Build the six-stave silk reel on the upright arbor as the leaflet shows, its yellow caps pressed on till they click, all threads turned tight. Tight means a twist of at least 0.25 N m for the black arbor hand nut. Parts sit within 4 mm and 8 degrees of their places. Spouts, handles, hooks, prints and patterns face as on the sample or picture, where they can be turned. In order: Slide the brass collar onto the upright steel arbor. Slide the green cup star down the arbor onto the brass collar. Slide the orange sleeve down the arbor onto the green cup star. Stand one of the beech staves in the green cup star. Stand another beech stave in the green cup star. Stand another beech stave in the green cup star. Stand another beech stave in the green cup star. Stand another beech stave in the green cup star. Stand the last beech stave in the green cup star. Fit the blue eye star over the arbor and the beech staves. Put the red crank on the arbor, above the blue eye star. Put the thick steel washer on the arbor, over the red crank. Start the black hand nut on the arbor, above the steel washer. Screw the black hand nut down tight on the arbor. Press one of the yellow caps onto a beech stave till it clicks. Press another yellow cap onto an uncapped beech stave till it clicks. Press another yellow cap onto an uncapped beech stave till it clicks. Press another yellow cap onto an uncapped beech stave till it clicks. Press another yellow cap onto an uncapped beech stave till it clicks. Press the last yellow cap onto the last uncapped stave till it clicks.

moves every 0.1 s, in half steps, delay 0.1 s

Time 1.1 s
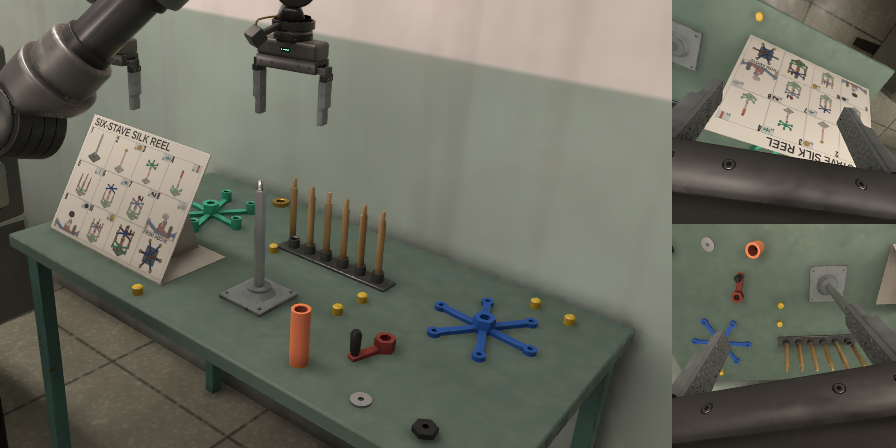C523 R485579547500600500412500548110e460503489 L395591603500600500412500548110e330498592

hold
Le499504509
Le499510521
Le498516531
Le500518535
Le500518531
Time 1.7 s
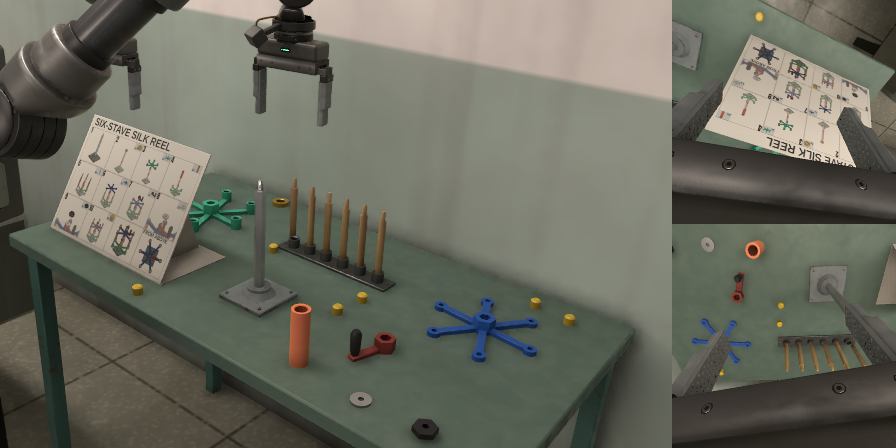C523 R485579547500600500412500548110e460504489 L395591603500600500412500548110e330500595

hold
hold
hold
hold
B505500495
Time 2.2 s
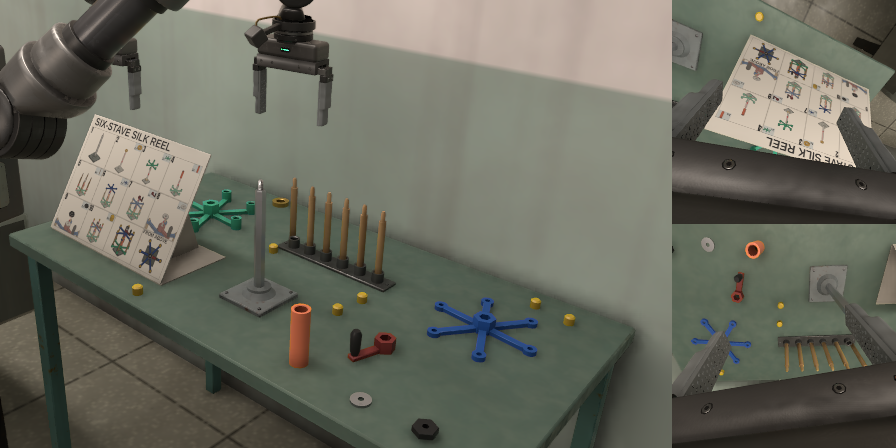C523 R485579547500600500412500548110e460504489 L395591603500600500412500548110e330502599

B516500485
R501500503 B530499471
R506504506 B542498458
R509506505 B552498449
L508504502 B561497443
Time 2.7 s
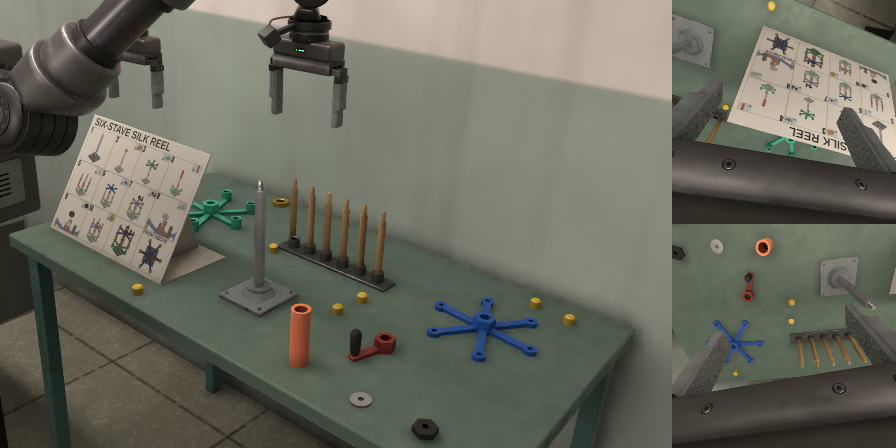C523 R494578543500600500417500556110e463503488 L409591607500600500417500556110e342502607

B566496437
R501500498 B567496434
B565496437
B561497441
L499498498 B555497448
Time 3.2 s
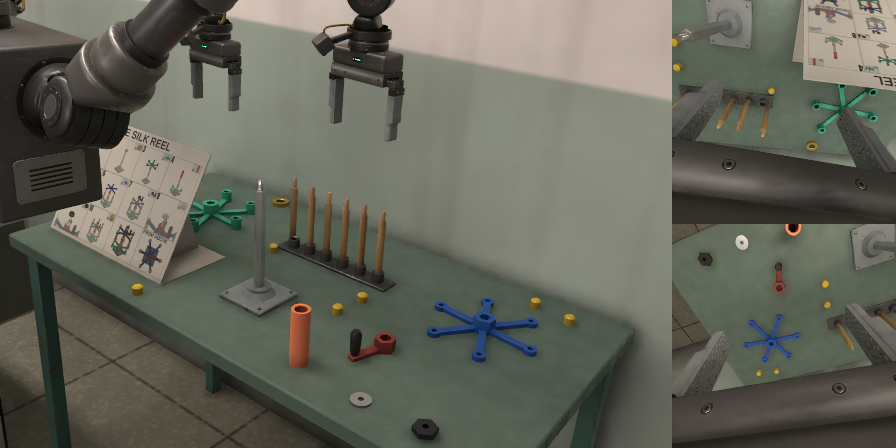C523 R517579533500600500432500573110e474504486 L449592614500600500432500573110e381502628

R498498500 B544498459
B532499469
R492496499 L492496499 B518499483
R492496501
hold
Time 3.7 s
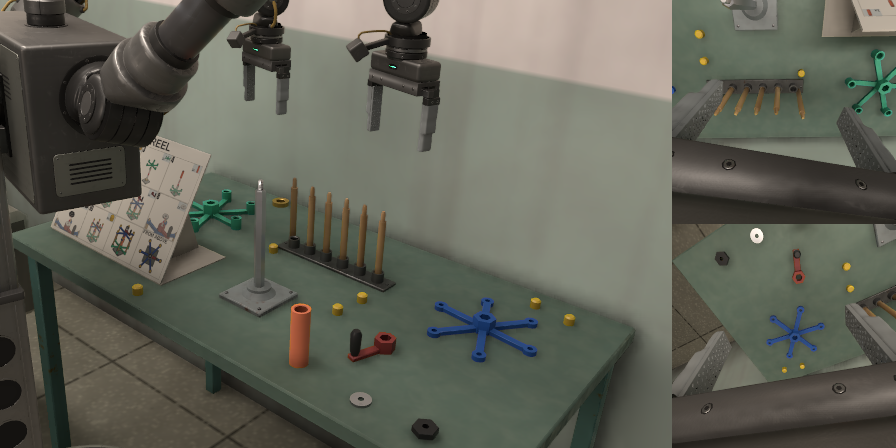C523 R529579526499600500440500580110e480504483 L470592614499600500440500580110e408502637

hold
R498498500
hold
hold
hold
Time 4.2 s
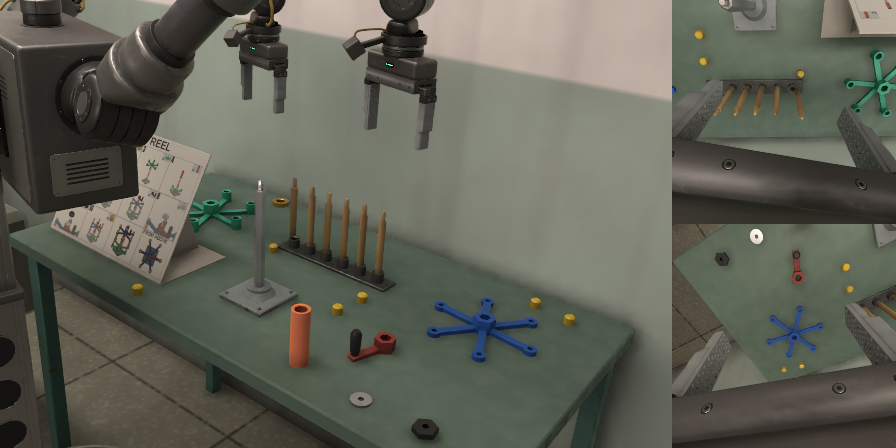C523 R528579526500600500440500580110e480503484 L469591614500600500440500580110e408502637

hold
hold
L498500502
hold
L502500500500488500460
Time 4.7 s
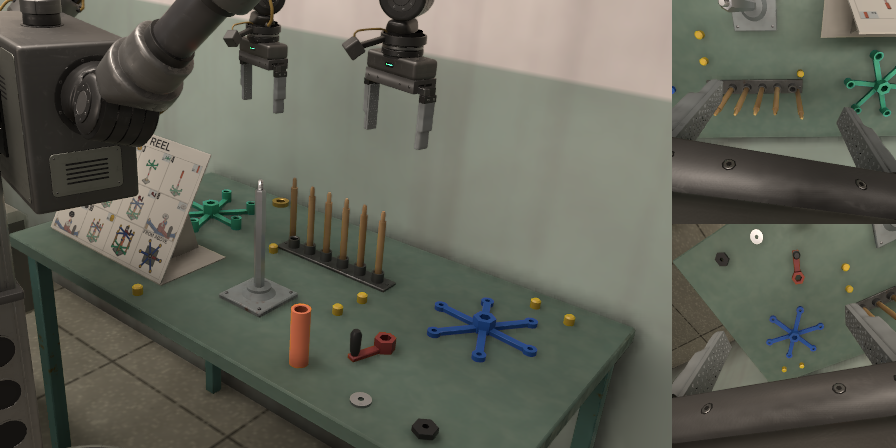C523 R528579526500600500440500580110e480503484 L469591614500600500440500580110e408502637

L500500498500460500460
L500498500500430500460
L498500500500404500471
L500500502500390500500
L500500500500384500500
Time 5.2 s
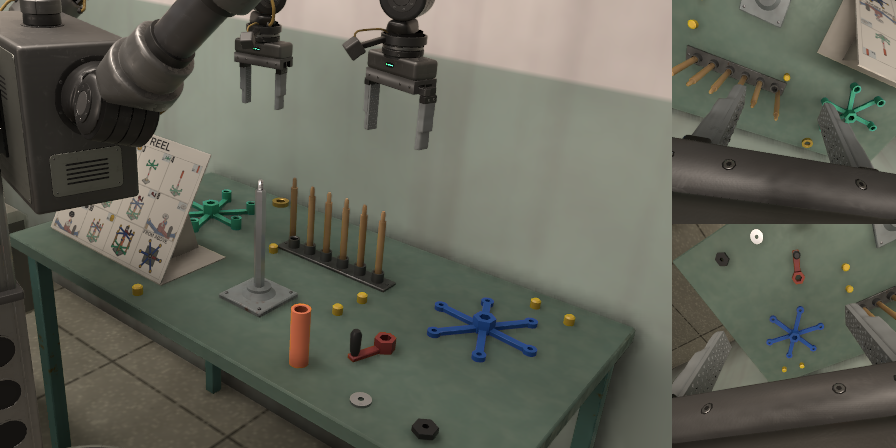C523 R528579526500600500440500580110e480503484 L469591614500600500409500542070e409504640

L500500500500382500500
L500500500500382500500
L498500500500382500500
L500498500500382500500
L500500500500384500500e511518509
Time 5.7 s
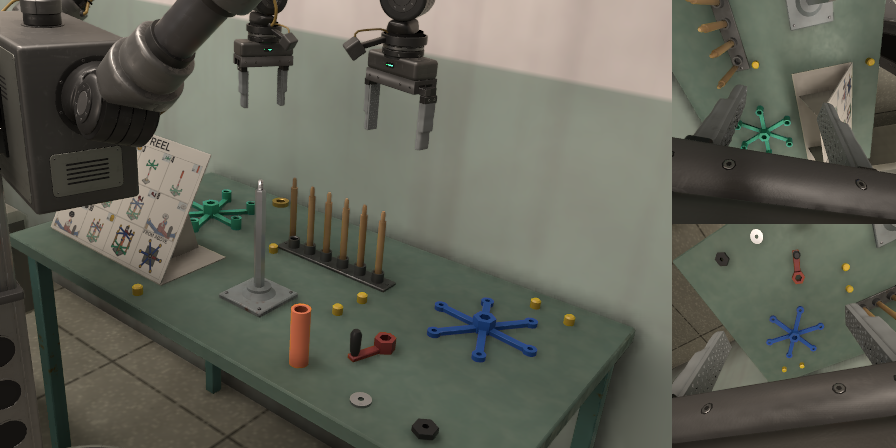C523 R528579526500600500440500580110e480503484 L469591614500600500415500448068e413509645

L500500500500384500500e506508503
L498500500500382500500e500498498
L498500500500382500500
L498500500500382500500e500498498
L500500500500382500500
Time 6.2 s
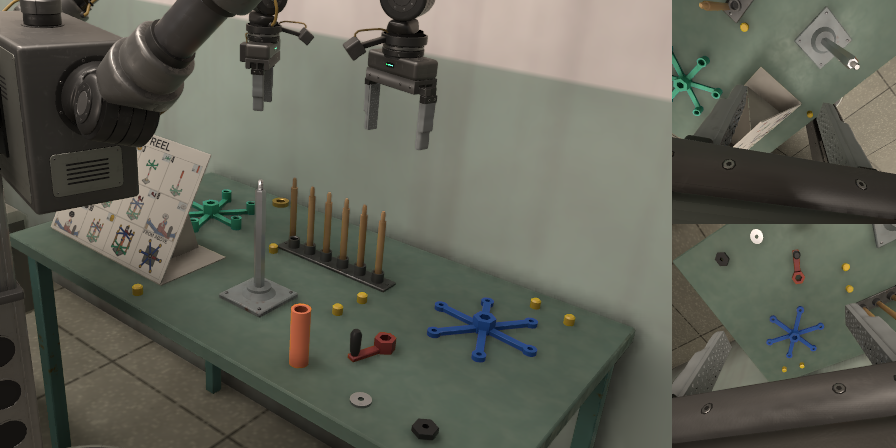C523 R528579526500600500440500580110e480503484 L469591614500600500495500400068e414512646

L500500500500390500500e499494494
L500500500500406500500
L499508510502432498500
L497522528505468494500
L496542554507498491500
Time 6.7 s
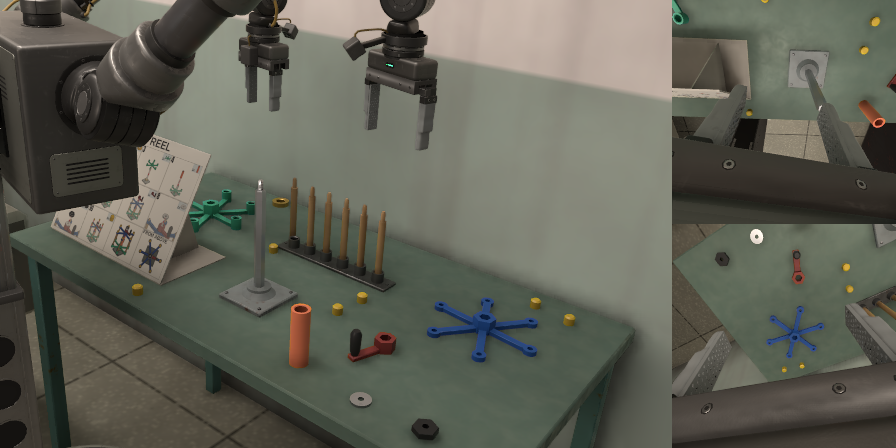C523 R528579525500600500440500580110e480503484 L469592615501600501566500425068e415512647

L496560578511514487500
L494572592514520483500e483522569
L494574596514520481500e480524570
L494574596512520481500e479536580
L496574594512520481500e481548584
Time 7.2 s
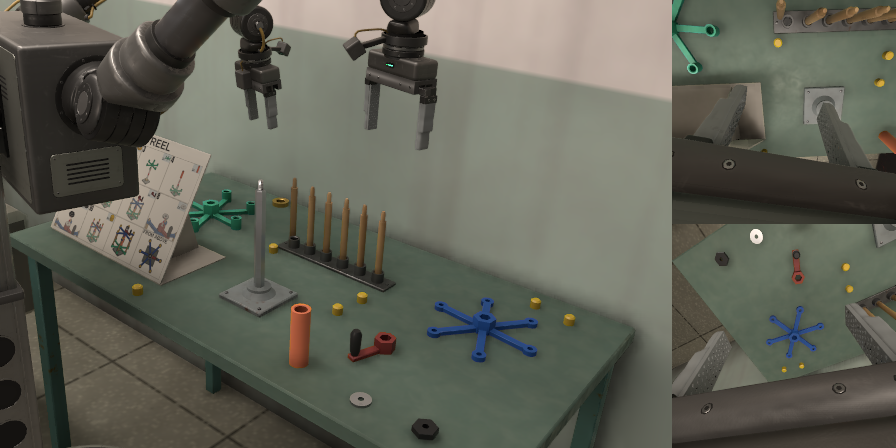C523 R528579526500600500440500580110e480504484 L468606632512599509558500419068e412517661

L496576594512522479500e477552582
L496576596512522479500
L494574594510520479500
L494574594510520479500
L496574592508520479500
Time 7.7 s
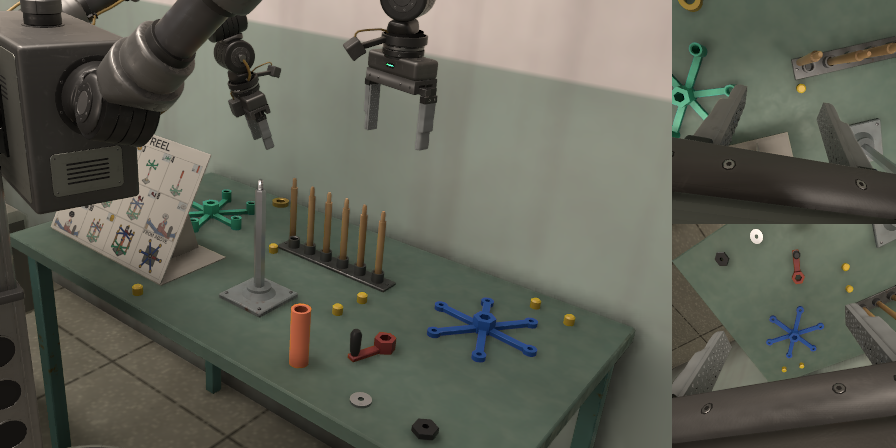C523 R528579526500600500440500580110e480503484 L467626657532594514542500409068e406530681

L496572592508520479500
L496572592509518477500e435574578
L496574592507520477500
L496574590507520477500e409606579
L496572592505520476500e402614572
